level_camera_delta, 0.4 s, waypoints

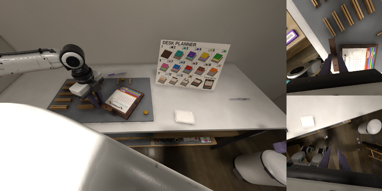R 406 310 50, 0 100 0, 91 0 -41, 30. L -226 430 284, -1 100 -5, 37 5 93, 23. Base. Head 24 52. Camera 1341, 0 78 62, 100 0 0

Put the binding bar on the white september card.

R500500500500500500500 L560509505506515499477 B500500500
